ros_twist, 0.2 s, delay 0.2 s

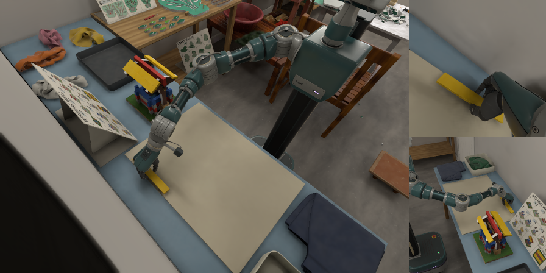R 757 -232 30, 1 0 -100, 100 0 1, 15, tips 15 26 124, 15 67 125, 7 44 72, -9 41 64, -22 40 58. Base. Camera 902 149 835, -44 -36 -82, -69 72 6

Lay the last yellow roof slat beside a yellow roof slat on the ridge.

twist: {linear: {x: -0.120, y: -0.113, z: 0.212}, angular: {x: 0.03, y: -0.17, z: -0.04}}
gripper: {position: 0.011}
thumb: {thumb_x: 0.000, thumb_y: 0.000, thumb_z: 0.000}
index: {index_x: 0.000, index_y: 0.000, index_z: 0.000}
middle: {middle_x: 0.000, middle_y: 0.000, middle_z: 0.000}
ring: {ring_x: 0.000, ring_y: 0.000, ring_z: 0.000}
little: {little_x: 0.000, little_y: 0.000, little_z: 0.000}
cmd_vel: {linear: {x: 0.000, y: 0.000}, angular: {z: 0.00}}
